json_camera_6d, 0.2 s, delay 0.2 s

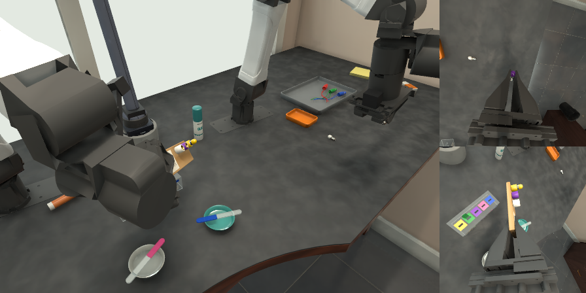R -90 22 470, 37 20 91, 87 -42 -27, 8. L 378 -65 622, 23 73 65, 61 41 -68, 9. Camera 447, 0 -79 -61
{"right": {"position": [-0.090, 0.022, 0.470], "rotation": [-0.326, -0.887, 0.328, 0.869, -0.417, -0.266], "gripper": 0.008}, "left": {"position": [0.378, -0.065, 0.622], "rotation": [0.763, -0.545, 0.348, 0.606, 0.415, -0.679], "gripper": 0.009}}

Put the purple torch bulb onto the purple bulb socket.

{"right": {"position": [-0.089, 0.022, 0.470], "rotation": [-0.326, -0.887, 0.328, 0.869, -0.417, -0.266], "gripper": 0.000}, "left": {"position": [0.292, -0.052, 0.586], "rotation": [0.826, -0.530, 0.191, 0.461, 0.439, -0.772], "gripper": 0.004}}
